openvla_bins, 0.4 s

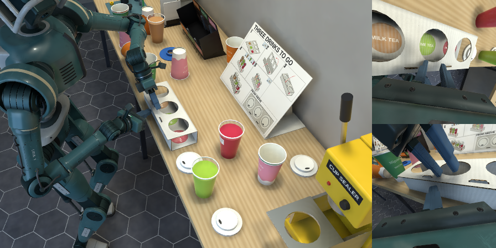R -155 -48 1491, 60 -35 72, 79 43 -44, 0. L -116 -76 1459, 34 85 40, 27 32 -91, 30. Base. Camera 1927, 0 -70 -71

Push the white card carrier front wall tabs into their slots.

126 129 127 128 128 128 0 128 128 128 128 128 128 70 128 128 128
